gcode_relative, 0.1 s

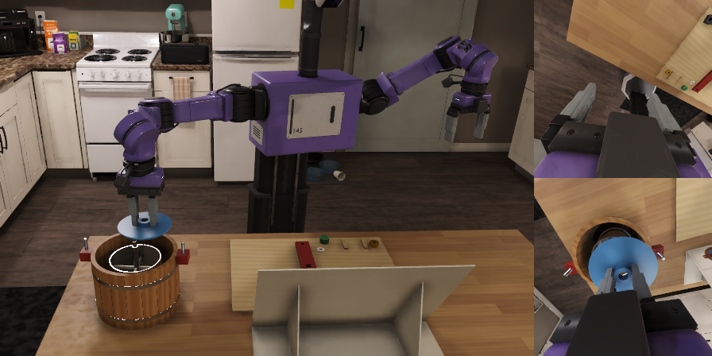R 485 -577 1113, 0 1 -100, 38 92 1, 31. L 483 328 1223, 0 0 -100, 0 -100 0, 94. Base. Camera 1543 -710 1695, -84 35 -41, 37 93 3

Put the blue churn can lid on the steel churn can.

T1 G91 G1 X0.0 Y-3.6 Z-1.7 A0.0 B0.0 C0.0 S24.9
